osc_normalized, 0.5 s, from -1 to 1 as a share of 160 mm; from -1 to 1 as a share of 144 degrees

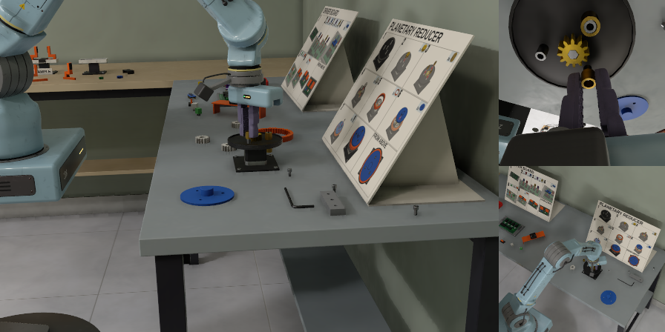R 555 -139 76, 1 0 -100, 67 -74 1, 13. Camera 469 -1267 349, 8 95 -29, 100 -9 -2

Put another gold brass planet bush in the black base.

[0.000, 0.000, -0.027, 0.000, 0.000, 0.000, 1.00]
